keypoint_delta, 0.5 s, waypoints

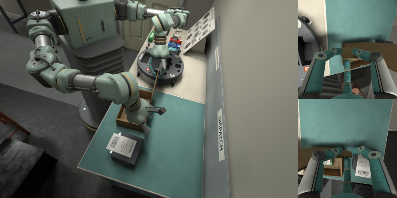R 50 519 261, 38 92 2, -63 28 -73, 30, tips 0 -23 147, 19 11 147, -20 11 147. L 115 519 563, 11 91 -41, 32 -42 -85, 30, tips 0 23 147, 20 -11 147, -20 -12 147. Base. Camera 710, 9 80 59, 99 -11 0

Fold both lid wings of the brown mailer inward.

R500500500488505486512495514t500511500i493495500m509495500 L500500500493508517506491483t500488500i491505500m509505500 B500500500
